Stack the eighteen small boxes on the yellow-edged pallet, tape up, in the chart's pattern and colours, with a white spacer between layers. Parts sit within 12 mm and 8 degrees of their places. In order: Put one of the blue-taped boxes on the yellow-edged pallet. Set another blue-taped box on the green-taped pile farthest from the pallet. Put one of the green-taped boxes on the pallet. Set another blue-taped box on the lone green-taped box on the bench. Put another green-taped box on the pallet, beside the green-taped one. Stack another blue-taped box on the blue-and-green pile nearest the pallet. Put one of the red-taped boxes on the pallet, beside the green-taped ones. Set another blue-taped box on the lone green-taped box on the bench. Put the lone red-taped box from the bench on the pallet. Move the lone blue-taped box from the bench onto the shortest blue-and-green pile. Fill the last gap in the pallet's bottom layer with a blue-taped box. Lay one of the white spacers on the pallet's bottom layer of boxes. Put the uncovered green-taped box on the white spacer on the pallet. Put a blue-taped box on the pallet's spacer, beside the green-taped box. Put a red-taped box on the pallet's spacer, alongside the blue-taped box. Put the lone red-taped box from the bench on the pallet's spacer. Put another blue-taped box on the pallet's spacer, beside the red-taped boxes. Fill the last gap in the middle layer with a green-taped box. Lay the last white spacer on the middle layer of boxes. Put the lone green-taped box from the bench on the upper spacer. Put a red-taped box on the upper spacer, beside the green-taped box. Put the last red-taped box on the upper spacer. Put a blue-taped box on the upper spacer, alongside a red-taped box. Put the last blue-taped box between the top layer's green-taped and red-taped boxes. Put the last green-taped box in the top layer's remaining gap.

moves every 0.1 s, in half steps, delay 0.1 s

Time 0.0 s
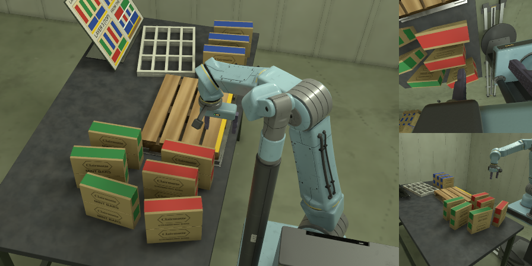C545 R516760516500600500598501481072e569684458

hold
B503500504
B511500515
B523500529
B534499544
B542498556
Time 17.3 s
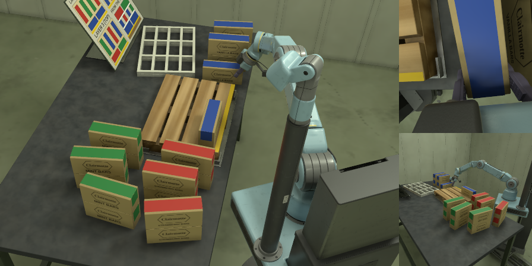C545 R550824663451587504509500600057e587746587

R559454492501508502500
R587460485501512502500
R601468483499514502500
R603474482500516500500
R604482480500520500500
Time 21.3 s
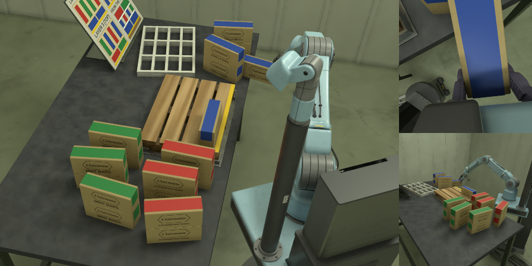C545 R588823662455587521542500591057e606735582

R516498515
R523498521
R518498518
hold
hold
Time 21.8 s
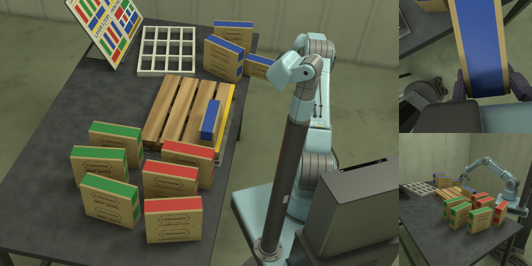C545 R591823666454586521541500591057e608739584

hold
R500468500
R500436500
R500410500
R499400502
R500394500
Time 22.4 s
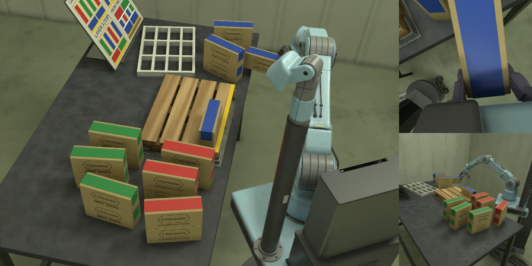C545 R591812666454587521541500591057e608733581

R500392500
R499392502
R495398496
R470424473
R442450448e461434455
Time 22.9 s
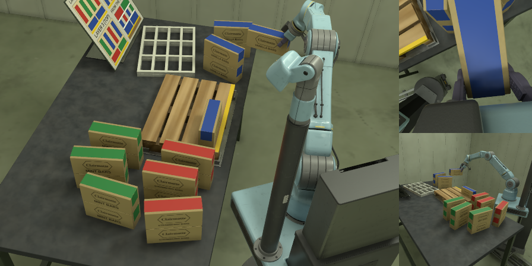C545 R591783665454587521541500591057e606722575

R427472435e455432447
R424482430e462436443
R425486427501498502500e468444443
R422488424e469448441
R426490425500498500500e472454444
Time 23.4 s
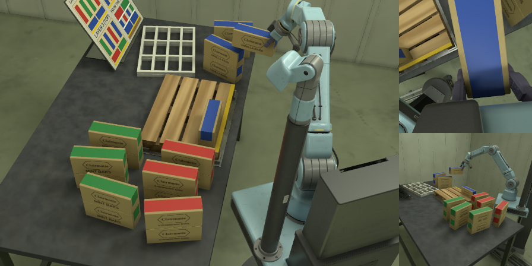C545 R572775648454586520540500592057e596705560

R428490425
R426492423
R428492423501498502500
R428492423
R429494421
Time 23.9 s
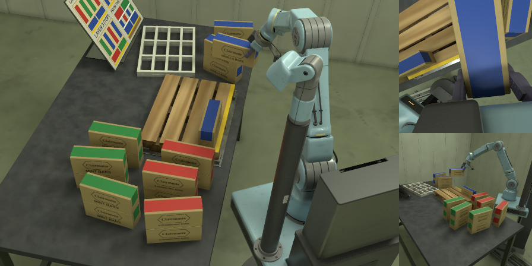C545 R552774627454587520539500592057e588694545

R429494419502498501500
R431494420
R431494420
R432496418499498502500
R434496419
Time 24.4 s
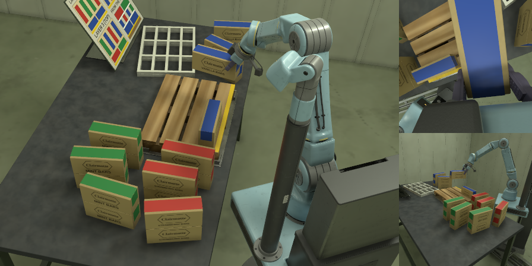C545 R532773605454586520538499592057e583687530

R434496417502498501500
R434496417
R435496415500498500500
R437496415499498502500
R437498415
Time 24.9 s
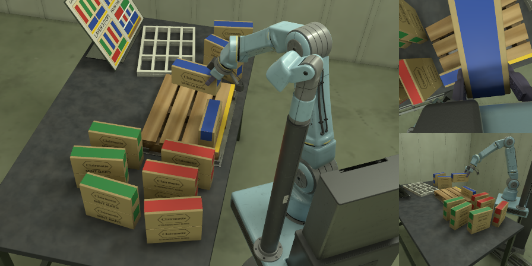C545 R514772582454587519537500593057e580684518

R439498416502498501500
R439498414
R440498412499496502500
R440498412
R442498413
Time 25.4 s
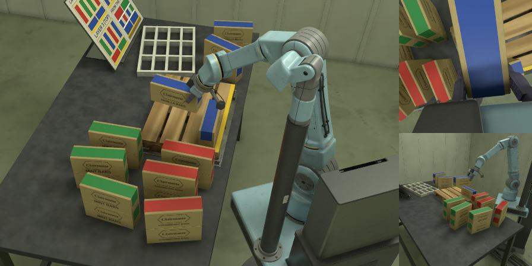C545 R497773558453587518536500593057e576683509

R442498411
R442498411502498501500
R443500409
R445502409
R447502410501498502500
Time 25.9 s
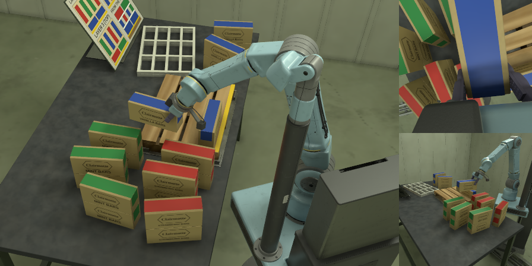C545 R481773534453587517534500594057e569683501

R447500410e464510452
R448502406
R448502406
R449504408
R450506407501498502500
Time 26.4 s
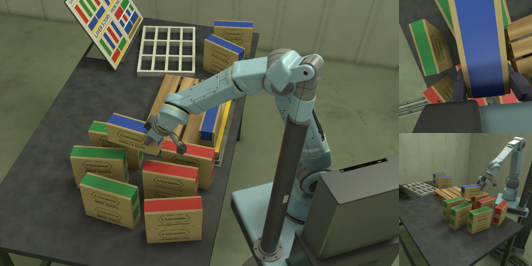C545 R467774508453587517534500594057e559686488

R450506405
R452506407502498501500
R455510410
R462516423501498502500
R472518444
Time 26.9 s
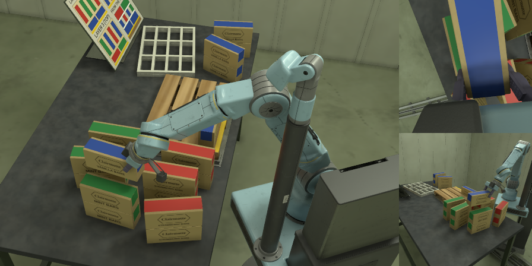C545 R454777483453587516533500594057e549693475

R485510471
hold
hold
hold
hold
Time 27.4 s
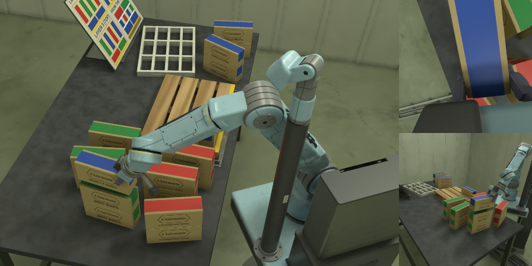C545 R450780475452586516532500595057e546696470

hold
hold
R499496502
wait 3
R500510500
R500522500
